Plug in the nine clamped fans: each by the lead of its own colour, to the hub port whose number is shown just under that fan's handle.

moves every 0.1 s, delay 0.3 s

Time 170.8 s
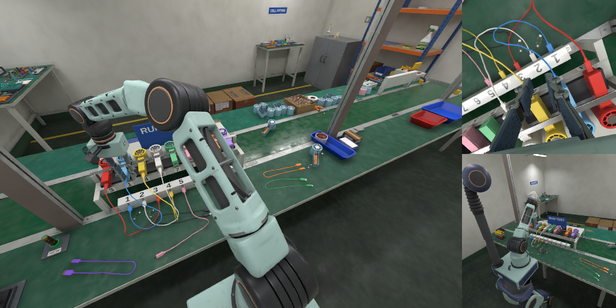C542 R396633364500600500401500485026e472540327

R563503510500517499500
R563503510500516499500e532483489
R562504510500516499500e531486490
R563507511500517499500
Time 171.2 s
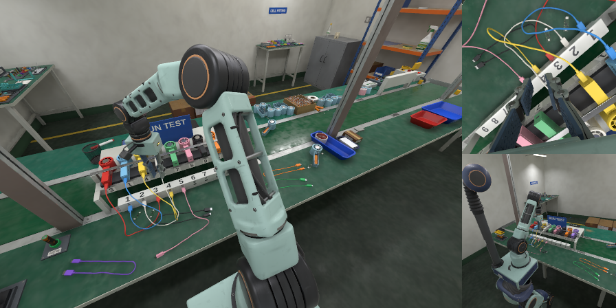C542 R424634368500600500401500510026e490527324

R561508509499516499500
R563510510499516499500
R563510511500517500500
R563511510500517500500
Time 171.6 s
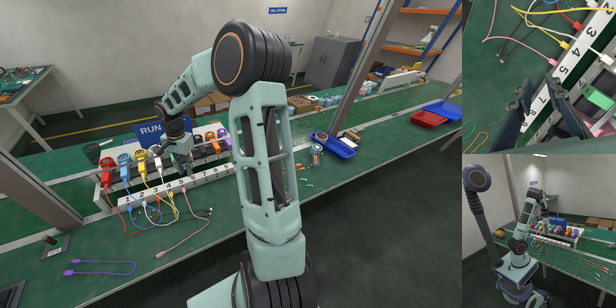C542 R451636372500600500406500535026e503520318

R563510510500517499500
R562510510500516499500e521500500
R562511510500516499500e522502502
R563511510500517499500e520504503
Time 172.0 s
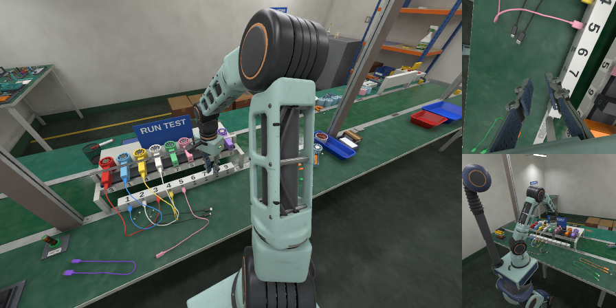C542 R479641376500600499418500557026e513518315

R563511511501517499500e520505504
R562510510501516499500
R563510510500517499500
R562511510500517500500
